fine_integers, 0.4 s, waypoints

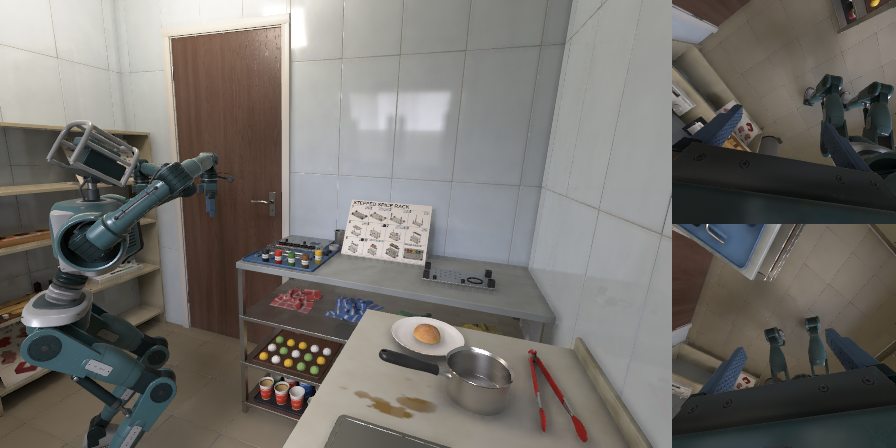R 417 4 259, 0 0 -100, 0 -100 0, 110. L 155 472 211, 0 0 -100, 0 -100 0, 110. Base. Camera 265 -1420 519, 45 87 -22, 89 -45 3
41665,402,25856,31412,3,-8,11000,15464,47192,21131,31413,3,19,11000,0,0,0

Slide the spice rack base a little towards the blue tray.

41633,401,25873,31425,5,-2,11000,15449,47181,21148,31417,6,13,11000,2821,-7038,1320
